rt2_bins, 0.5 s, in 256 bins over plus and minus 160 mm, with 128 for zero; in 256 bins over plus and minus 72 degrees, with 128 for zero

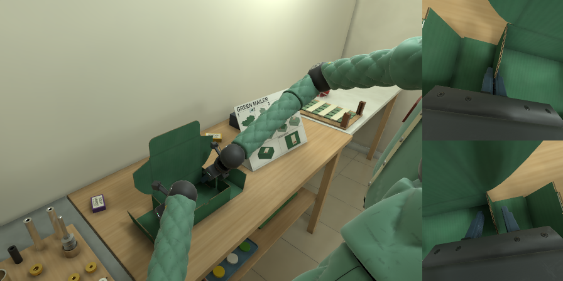R 707 -181 42, 57 -11 -81, -19 -98 0, 40. L 724 66 24, 52 -11 -84, -20 -98 0, 2. Base. Camera 211 551 770, 47 -71 -53, -83 -56 2

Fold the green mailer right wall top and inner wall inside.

0 93 113 179 143 150 133 69 128 128 128 128 128 128 255 128 128 128
